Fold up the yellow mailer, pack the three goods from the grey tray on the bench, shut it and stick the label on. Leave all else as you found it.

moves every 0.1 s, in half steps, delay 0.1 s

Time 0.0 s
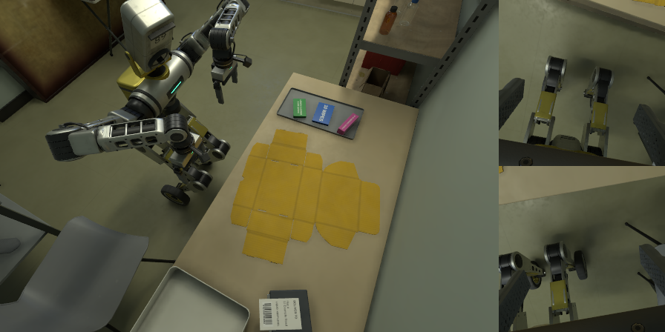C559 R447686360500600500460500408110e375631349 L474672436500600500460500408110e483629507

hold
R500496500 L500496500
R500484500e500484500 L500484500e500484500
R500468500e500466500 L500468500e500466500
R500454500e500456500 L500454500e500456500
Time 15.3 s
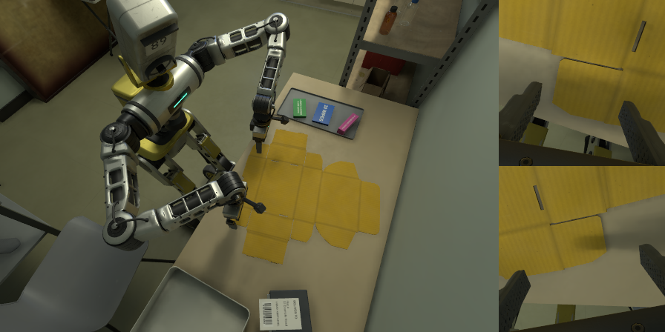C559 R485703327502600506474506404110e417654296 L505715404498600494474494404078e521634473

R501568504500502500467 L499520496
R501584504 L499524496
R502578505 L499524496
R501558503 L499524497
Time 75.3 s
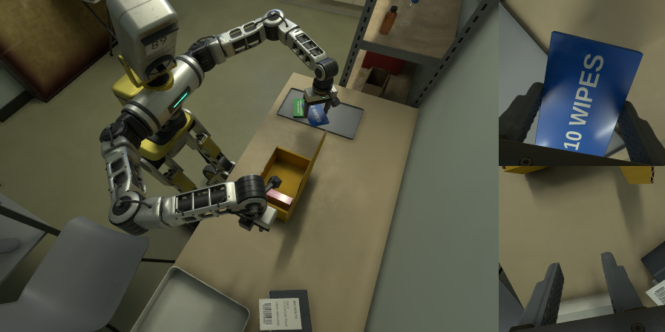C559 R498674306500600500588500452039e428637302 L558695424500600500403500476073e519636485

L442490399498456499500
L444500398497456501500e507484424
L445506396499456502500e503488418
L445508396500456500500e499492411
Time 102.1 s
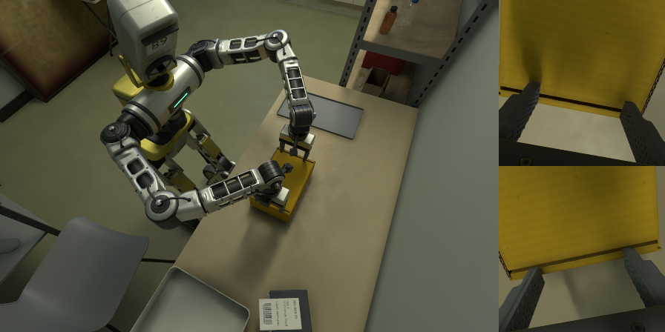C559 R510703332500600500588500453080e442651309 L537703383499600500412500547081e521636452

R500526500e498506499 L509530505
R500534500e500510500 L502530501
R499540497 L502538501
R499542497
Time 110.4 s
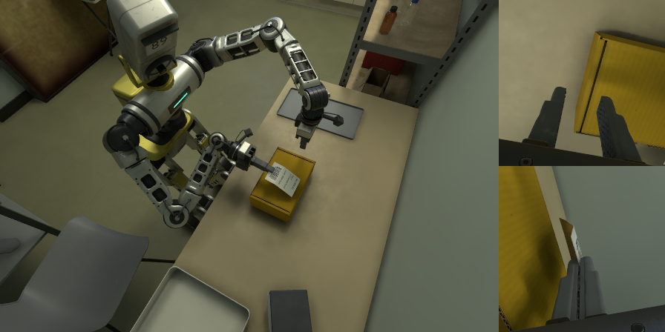C559 R515688357587517453515401492000e430705327 L544687384500600500453500412033e518625451

R500500500
R502502501 L499500496
R501514498 L488502468
R498526499 L473504436
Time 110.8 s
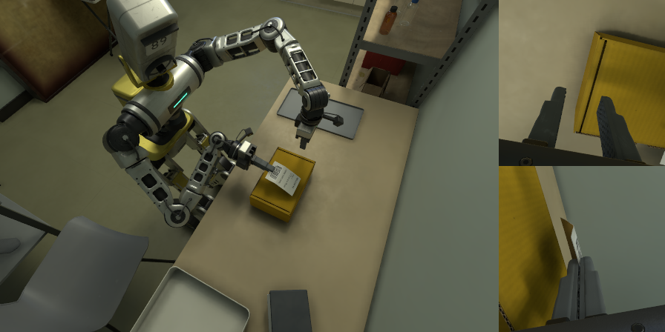C559 R515688357587517453515401492000e430705327 L544687384500600500453500412033e518625451

R496532501 L468506421e481506426
R495532502 L468504421
R492530504 L470506422
R492530506 L470506422
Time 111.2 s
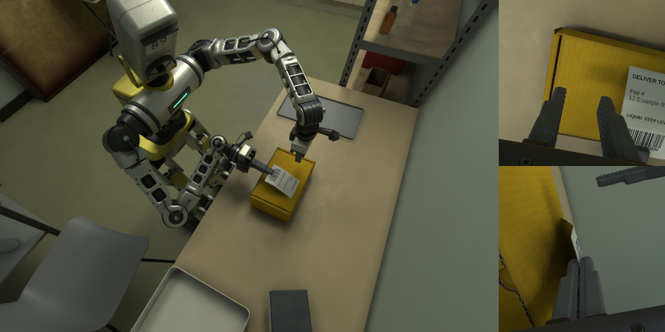C559 R514695358587517454515401492000e426707327 L537688367500600500453500412033e513628433

R490530503 L470510422
R490530503 L470518428
R495518502 L478544452e475532455
L488566479e493528478
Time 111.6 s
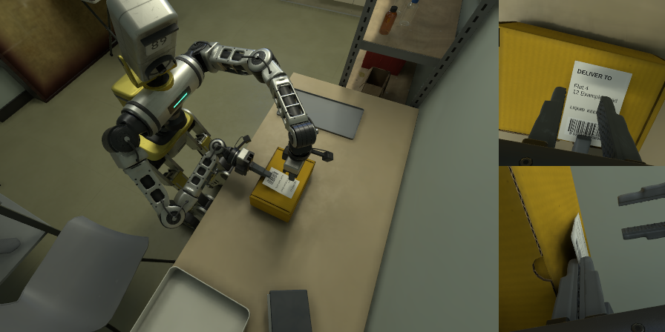C559 R512701358587517453515401492000e423709327 L531690352500600500453500412033e507633420

L496562494
L498544499
L500528500
L502520501
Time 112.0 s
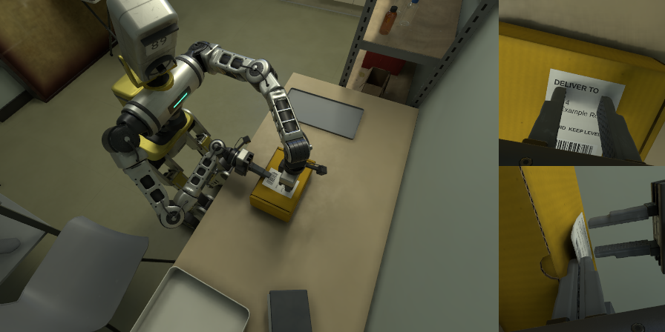C559 R512701359587517454515401492000e423709327 L529702349500600500453500412033e506639417

L500510500
hold
hold
R499496502500498500510
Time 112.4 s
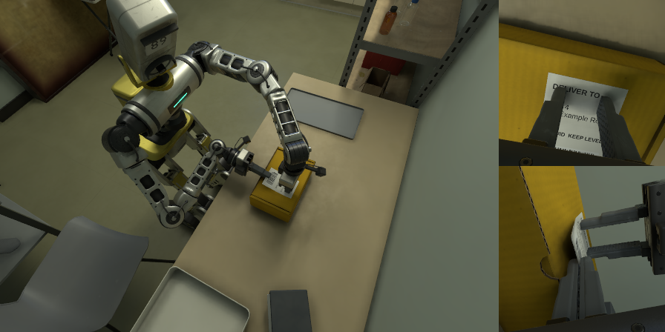C559 R512701359587517454515401492000e423709327 L529704349501600500453500412032e506640417

R500492500
R499496502
R497496503
R487496508
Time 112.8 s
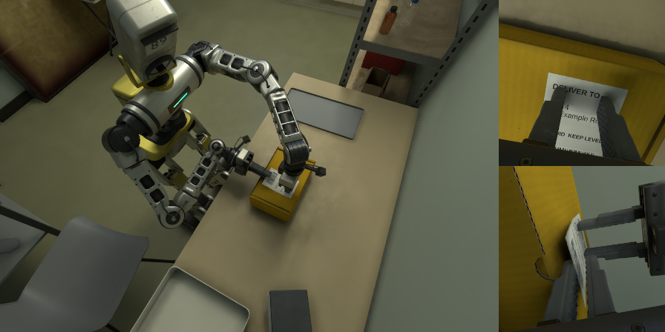C559 R512700359587517454515401492010e423709327 L529704349501600500453500412033e506640418

R475496512
R470496513
R470492509500502500505e496502501 L499504502
R469484479501506503500e490494486 L497492503
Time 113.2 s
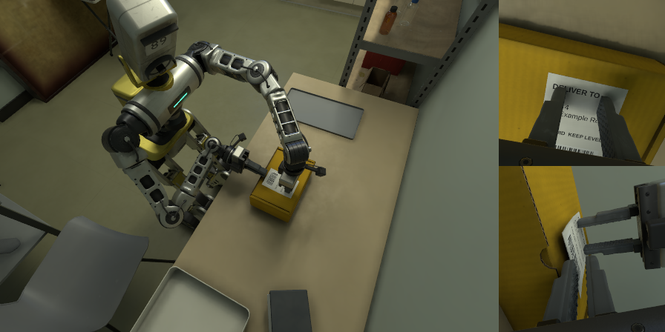C559 R507699361587517454515401492010e422710328 L529704349501600500453500412033e506640418

R469476443502512505504e481486470 L489480507
R475472424504514506500e477480462 L471480516
R483472420504514506505e478478461 L455492525
R488476418504512506500e478476461 L466508520
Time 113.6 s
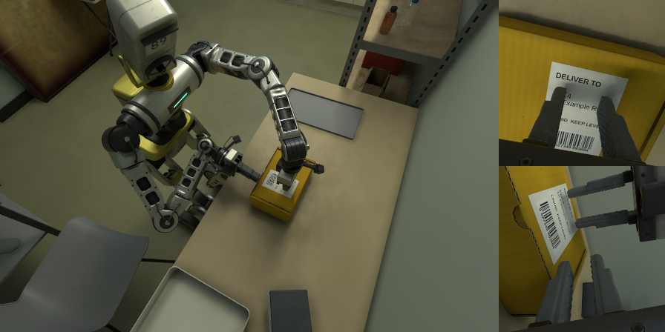C559 R501695351583521449517402489019e418707322 L526701351501600500453500412033e508636420

R491478416504512506504e476472460 L485516507
R493478417504514506500 L496520501
R493476417504514506505 L500518500
R493478417504514506500 L502512501
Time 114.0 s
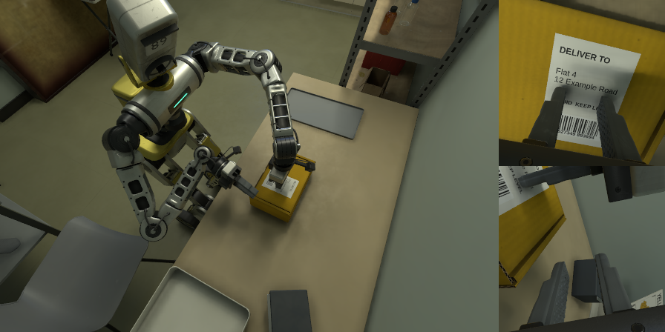C559 R499690333577526442520403484028e413702314 L521704354501600500453500412033e510635423

R493480422504512506500 L500506500
R495488452502508505500 L497492503
R500496483 L491478508
L471472517
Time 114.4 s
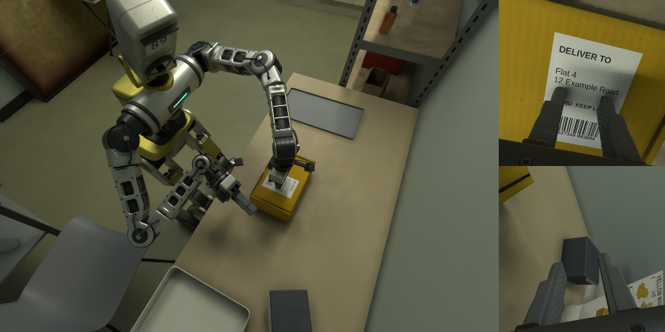C559 R497686318571531437523405479033e409697308 L521704354500600500453500412033e510634424

L454484524e504466525
L464506517
L485522507
L497528503
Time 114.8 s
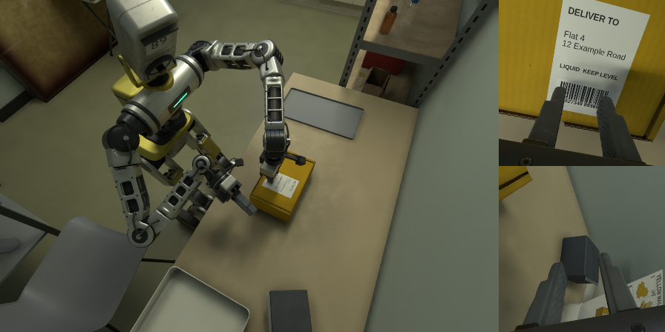C559 R497685318571531436523405479033e409696308 L514701358501600500453500412033e511629428

L500522500
L500512500
R500500500
hold
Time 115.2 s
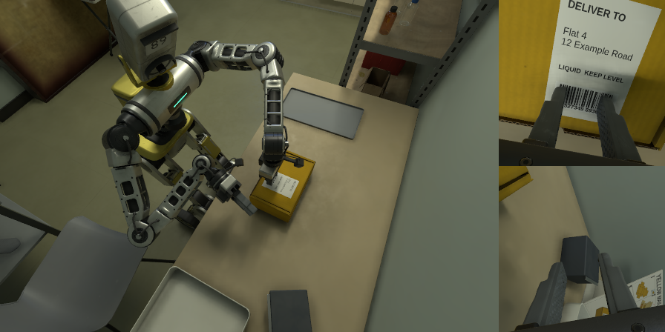C559 R497685318571531437523405479033e409696308 L513705358501600500453500412032e511631428

hold
hold
hold
R501502498
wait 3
L501468503
L502430511
L507420536e503452541
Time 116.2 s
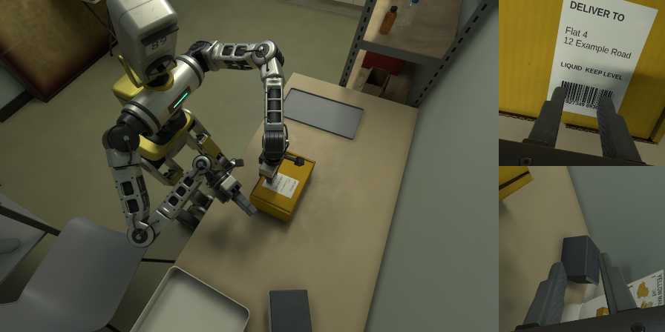C559 R498686318571531436523405479033e409697308 L514700358501600500453500412033e511630428

L514438564e511454565
L519454581e516464582
L521462586e515472586
L521466587e512476589
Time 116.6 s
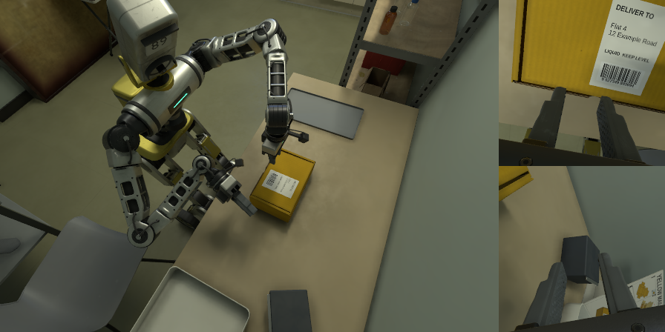C559 R497686318571531437523405479033e409697308 L517687372501600500453500412033e513621441

L520466589e507480589
L520466589e504486588
L518468582e498492580
L510480550
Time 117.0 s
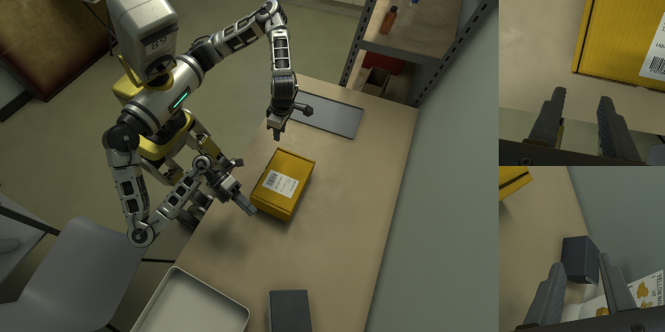C559 R497686318571531437523405479033e409696308 L521680391501600499453500412033e515616461

L503494516
L500500500
hold
hold
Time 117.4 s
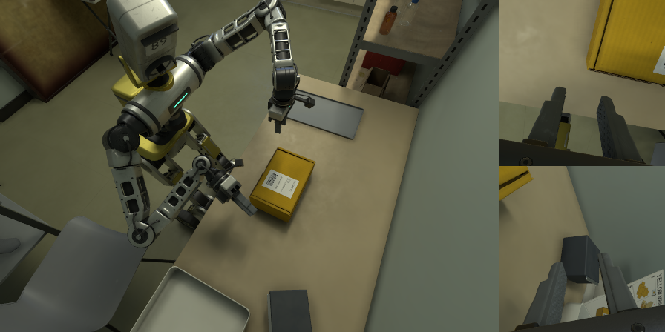C559 R497686318571531436523405479033e409697308 L522678396501600500453500412033e514616467

hold
hold
hold
hold
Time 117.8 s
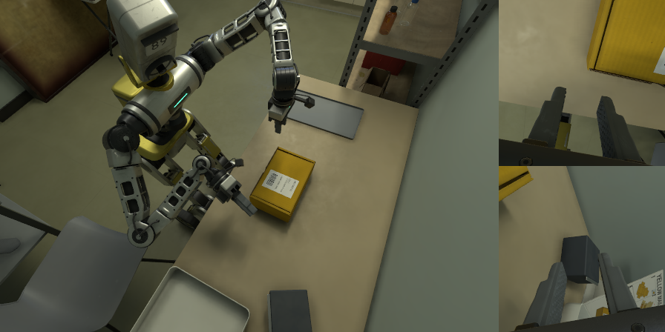C559 R497686318571531436523405479033e409697308 L522678396501600500453500412033e515616467

hold
hold
hold
hold
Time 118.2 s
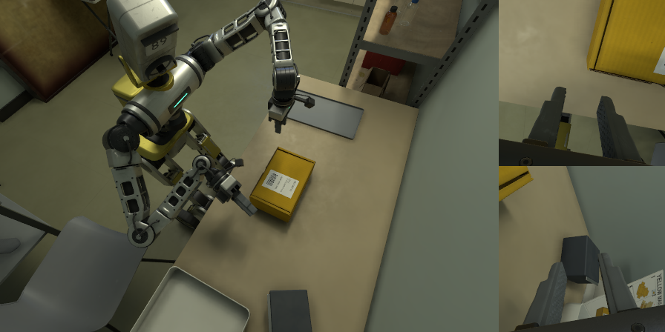C559 R497686318571531436523405479033e409697308 L522678396501600500453500412033e515616467

done
